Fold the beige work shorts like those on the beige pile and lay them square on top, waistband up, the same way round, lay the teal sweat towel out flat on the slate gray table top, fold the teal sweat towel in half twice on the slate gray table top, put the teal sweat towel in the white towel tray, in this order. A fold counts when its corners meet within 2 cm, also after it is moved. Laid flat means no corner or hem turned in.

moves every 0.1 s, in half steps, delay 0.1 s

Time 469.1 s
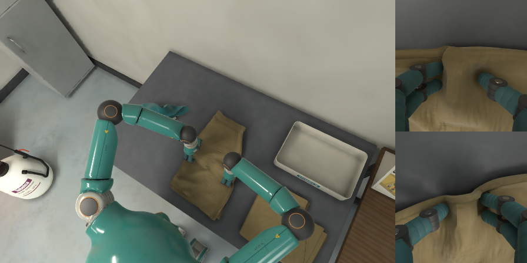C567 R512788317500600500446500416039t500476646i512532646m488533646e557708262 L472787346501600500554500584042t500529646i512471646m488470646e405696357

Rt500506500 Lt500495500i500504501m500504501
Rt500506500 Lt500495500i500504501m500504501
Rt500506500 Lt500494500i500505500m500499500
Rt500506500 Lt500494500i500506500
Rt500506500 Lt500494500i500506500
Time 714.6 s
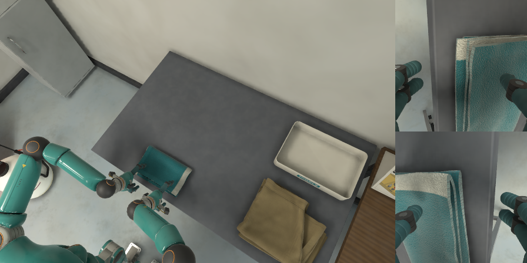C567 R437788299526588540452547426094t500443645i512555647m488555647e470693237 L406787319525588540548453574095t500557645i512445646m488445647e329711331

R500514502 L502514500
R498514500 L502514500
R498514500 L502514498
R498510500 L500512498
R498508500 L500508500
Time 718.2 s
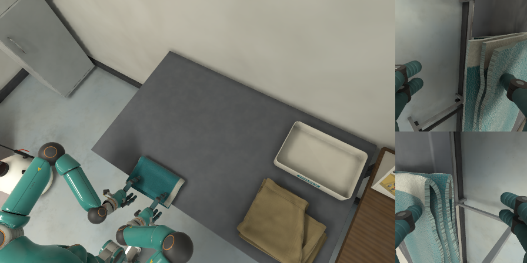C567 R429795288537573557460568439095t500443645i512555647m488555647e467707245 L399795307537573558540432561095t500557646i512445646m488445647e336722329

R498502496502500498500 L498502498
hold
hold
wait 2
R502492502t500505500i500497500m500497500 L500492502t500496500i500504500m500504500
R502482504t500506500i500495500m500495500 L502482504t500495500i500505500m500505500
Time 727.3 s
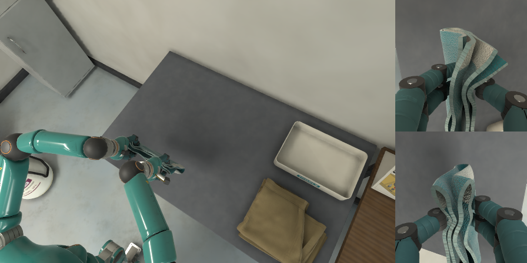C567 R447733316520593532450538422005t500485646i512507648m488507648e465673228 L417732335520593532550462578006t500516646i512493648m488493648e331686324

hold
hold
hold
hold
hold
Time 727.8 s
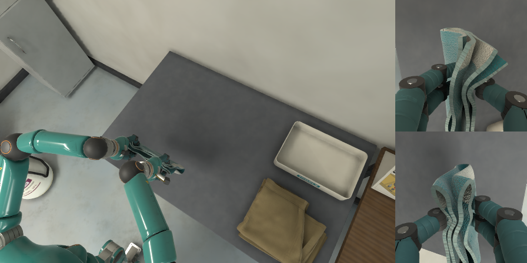C567 R447733316520593532450538422005t500485646i512507648m488507648e465673228 L417732335520593532550462578006t500516646i512493648m488493648e331686324

hold
hold
B501500500
B502498500
B503495500
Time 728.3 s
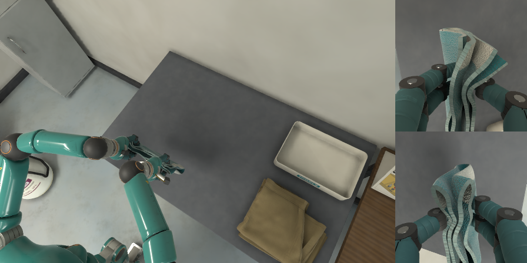C567 R447732316520593532450538422005t500485646i512507648m488507648e465673228 L418732335520593532550462578006t500516646i512493648m488493648e331686324

B504492500
B506489500
B508487500
B510484500
B511481500
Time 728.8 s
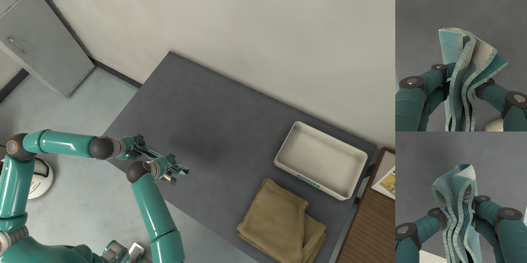C567 R455732315520593532450538422005t500485646i512507648m488507648e473673228 L425732335520593532550462578006t500516646i512493648m488493648e339686324

B512478500
B514476500
B515474500
L500500502 B517472500
B518470500
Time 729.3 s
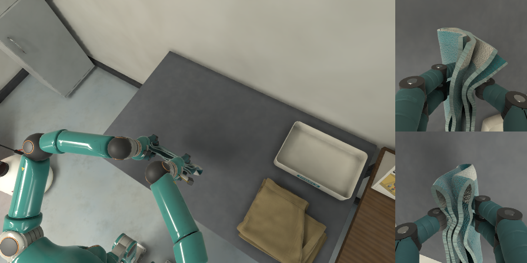C567 R469733315520593532450538422005t500485646i512507648m488507648e485673228 L439732334520593532550462578006t500516646i512493648m488493648e351686323

B519468500
B519466500
B520465501
B521464501
B522463500
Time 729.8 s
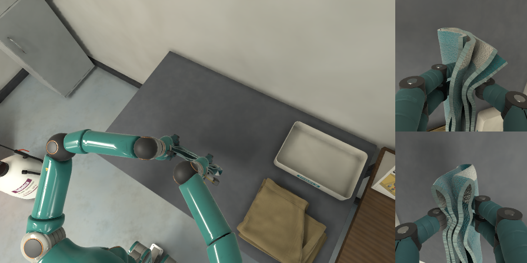C567 R492732314520593532450538422005t500485646i512507648m488507648e510673227 L462732333520593532550462578006t500516646i512493648m488493648e376686322

R500500500 B522462500
B523461500
B523461500
B523461500
B522461500
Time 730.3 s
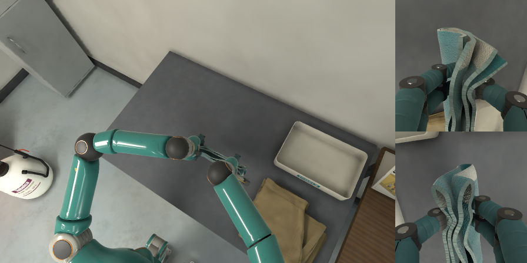C567 R517733313520593532450538422005t500485646i512507648m488507648e535673226 L487732332520593532550462578006t500516646i512493648m488493648e401686321

B522461500
B522462500
B522463500
B522464500
B521465500
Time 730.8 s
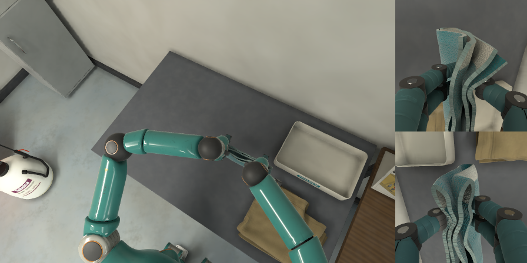C567 R539733312520593532450538422005t500485646i512507648m488507648e554673225 L509732331520593532550462578006t500516646i512493648m488493648e420686320

B520466500
B518467501
B517469501
B517472500
B516474500
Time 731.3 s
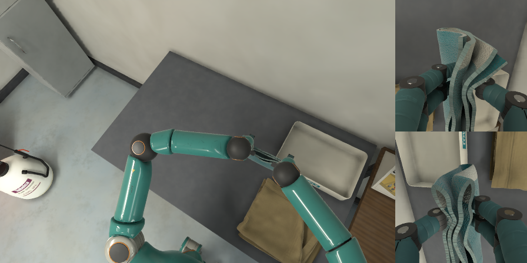C567 R560732311520593532450538422005t500485646i512507648m488507648e576673224 L530732330520593532550462578006t500516646i512493648m488493648e441686319

B514476500
B512478500
B511481500
B510483500
B508486500
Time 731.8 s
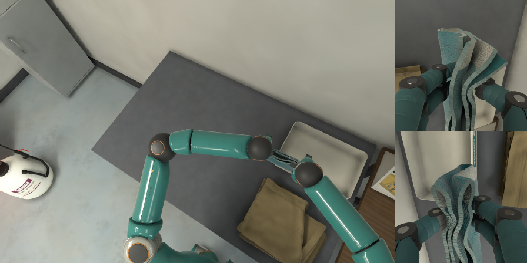C567 R574732310520593532450538422005t500485646i512507648m488507648e591673223 L544732330520593532550462578006t500516646i512493648m488493648e456686319

B506489500
B505492500
B503495500
hold
B501499500
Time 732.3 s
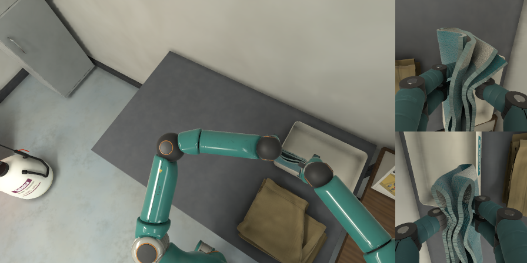C567 R579733310520593532450538422005t500485646i512507648m488507648e597673223 L549732330520593532550462578006t500516646i512493648m488493648e463686319

hold
B501498500
B501497500
B502496500
B503496500
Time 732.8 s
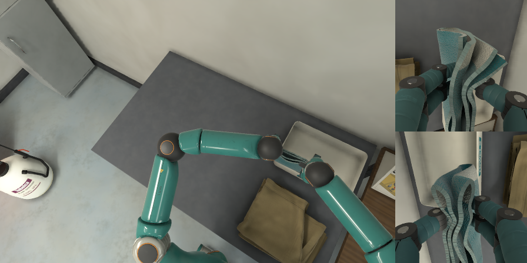C567 R580732310520593532450538422005t500485646i512507648m488507648e598673223 L551732329520593532550462578006t500516646i512493648m488493648e464686318

B503495500
B503495500
B504494500
B504493500
B504493500
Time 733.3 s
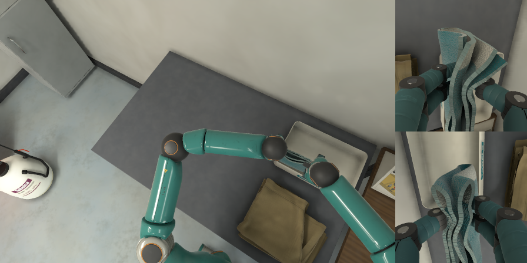C567 R584732310520593532450538422005t500485646i512507648m488507648e602673223 L554732330520593532550462578006t500516646i512493648m488493648e468686318

B504492500
B505492500
B505492500
B505491500
B505491500
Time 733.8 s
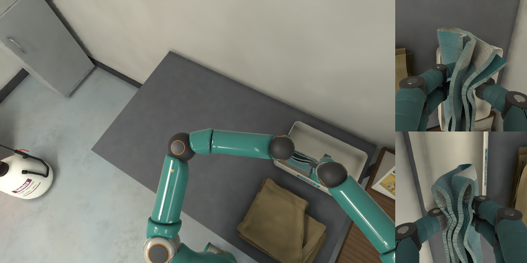C567 R589733310520593532450538422005t500485646i512507648m488507648e606673223 L559732329520593532550462578006t500516646i512493648m488493648e472686318

B505491500
B505491500
B506491500
B506491500
B505491500
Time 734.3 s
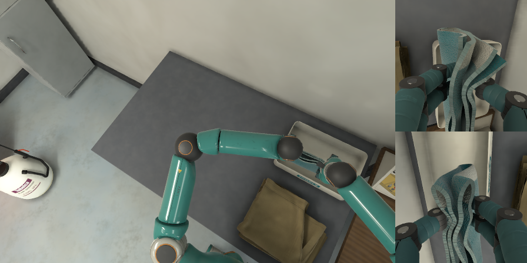C567 R595733310520593532450538422005t500485646i512507648m488507648e613673223 L565732329520593532550462578006t500515646i512493648m488493648e479686318

B505491500
B505491500
B505492500
B504492500
B504493500
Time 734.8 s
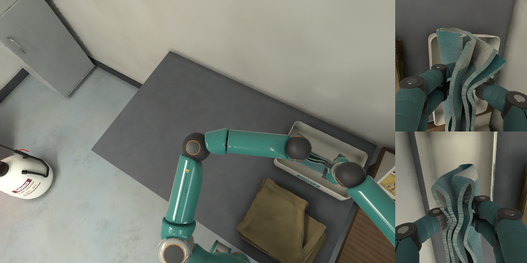C567 R600733309520593532450538422005t500485646i512507648m488507648e618673222 L570732329520593532550462578006t500515646i512493648m488493648e483686318

B504493500
B504494500
B503495500
B503495500
B503495500
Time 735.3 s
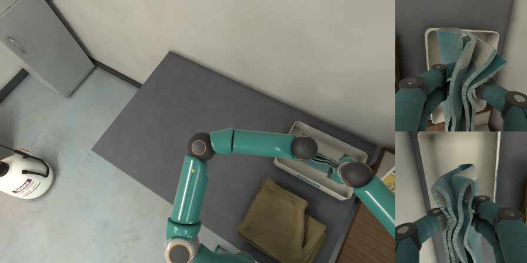C567 R604733309520593532450538422005t500485646i512507648m488507648e622673222 L574732329520593532550462578006t500515646i512493648m488493648e487686318

B502496500
B501498500
B501499500
hold
hold
